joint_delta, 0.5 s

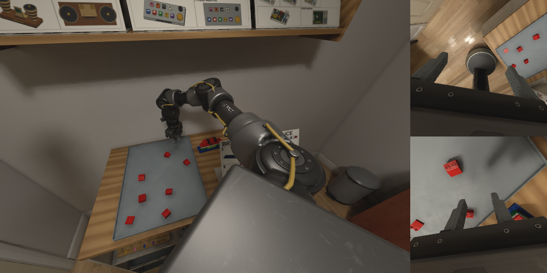R joints 90 41 -112 61 -71 10 98, 599 -464 109, 0 0 -100, 23 -97 0, 46. L joints 137 6 -134 67 -79 56 138, 586 187 483, 0 0 -100, 0 -100 0, 110. Torso joints 806. Base. Head -54 41. Camera 100 -69 690, 44 -61 -66, -81 -58 0

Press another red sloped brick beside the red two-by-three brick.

R500502500501499499499500 L499497499496500502499500 B500500557 E501500
